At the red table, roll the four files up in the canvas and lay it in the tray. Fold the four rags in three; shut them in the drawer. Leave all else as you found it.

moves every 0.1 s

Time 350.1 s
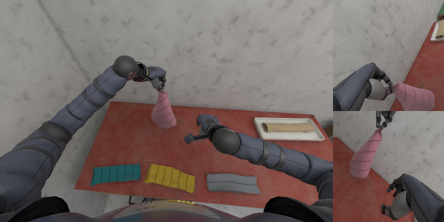C555 R536636320500599514495486599022t515521624i516572625m506544574r490540566l478539559e615601263 L492608358512599511438516423000t515459625i517445626m507455563r490457556l478458550e410598295 E500554

L492503492501513498500
L492503492501512498500
L491502493502512498500
L491503493502513498500
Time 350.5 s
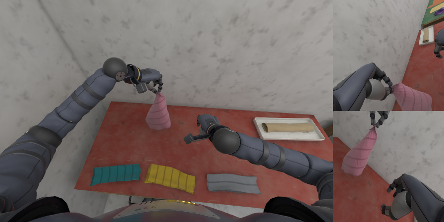C555 R536636320500599514495486599022t515521624i516572625m506544574r490540566l478539559e615601263 L488609354517598511425520437000t515459625i517445626m507455563r490457556l478458550e404598291 E500554

L492503492501513499500
L492503492501513499500
L492503492501513498500
L492503493501513498500
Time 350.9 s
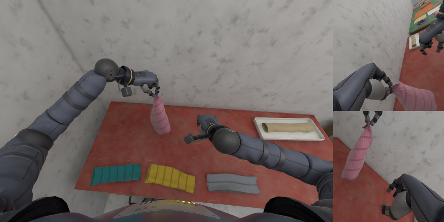C555 R536636320500599514495486599022t515521624i516572625m506544574r490540566l478539559e615601263 L485610351521597509415523453000t515459625i517444626m507455563r490457556l478458550e399597288 E500554

L492502493502513498500
L492503492502512499500
L493503493501511499500
L494502494500510499500
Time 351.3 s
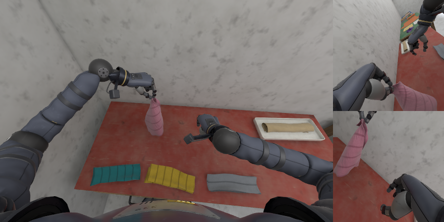C555 R536636320500599514495486599022t515521624i516572625m506544574r490540566l478539559e615601263 L482611348524597508408525470000t515459625i517444626m507455563r490457556l478458550e396596286 E500554

L496502496500507499500
L497502498500504499500
L499501499500502500500
hold
